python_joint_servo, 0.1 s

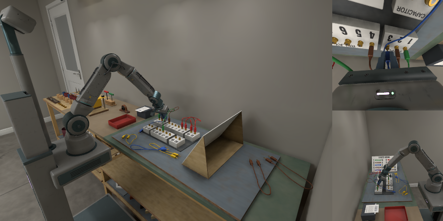R joints 7 34 -10 107 62 23 -85, 651 -94 96, 50 14 -85, -27 96 -1, 12. Torso joints 488. Base. Camera -227 -967 629, 67 65 -36, 68 -73 -4
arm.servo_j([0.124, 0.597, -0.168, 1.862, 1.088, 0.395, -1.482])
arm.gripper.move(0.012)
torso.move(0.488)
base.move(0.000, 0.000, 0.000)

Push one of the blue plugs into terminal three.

arm.servo_j([0.131, 0.613, -0.158, 1.860, 1.095, 0.386, -1.493])
arm.gripper.move(0.000)
